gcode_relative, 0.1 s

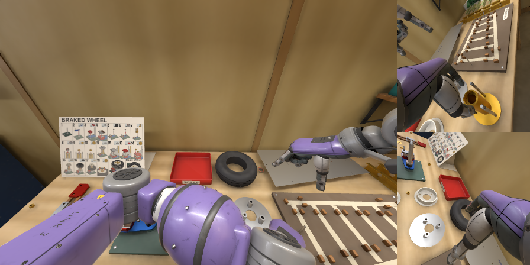R 421 -269 1069, 1 -1 -100, 72 70 0, 70, tips 15 -13 123, 15 101 125, 6 43 75, -10 40 66. L 264 -178 956, 0 0 -100, -67 75 -1, 33, tips 15 -14 124, 15 -80 125, 6 -44 74, -10 -40 66. Base. Head 1 33. Camera 160 2 1372, 84 2 -54, 2 -100 0

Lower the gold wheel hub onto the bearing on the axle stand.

T1 G91 G1 X0.0 Y0.0 Z0.0 A0.0 B0.0 C0.0 S69.8
T2 G91 G1 X0.1 Y0.1 Z-6.5 A0.0 B0.0 C0.0 S33.3
